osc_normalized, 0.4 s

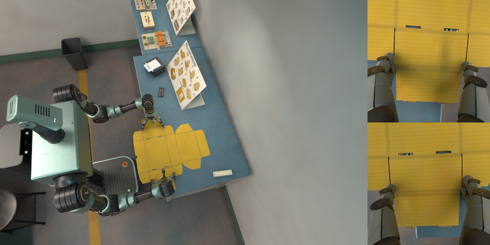R 448 -180 819, 0 38 -92, 100 -1 -1, 126, tips 0 -75 146, 12 74 147, -12 74 146. L 451 186 819, 0 -39 -92, -100 0 0, 126, tips 0 75 145, 12 -74 147, -12 -74 147. Base. Camera 411 -396 2167, 18 38 -91, 96 -26 8

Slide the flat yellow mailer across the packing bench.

[0.006, -0.005, 0.093, 0.012, -0.008, -0.002, -0.97, 0.000, 0.000, 0.000, 0.000, 0.000, 0.000, 0.000, 0.000, 0.000, 0.080, 0.013, 0.129, -0.025, 0.009, 0.016, -0.78, 0.000, -0.083, 0.002, 0.000, 0.083, 0.001, 0.000, -0.090, -0.029, 0.000, 0.000, 0.000]
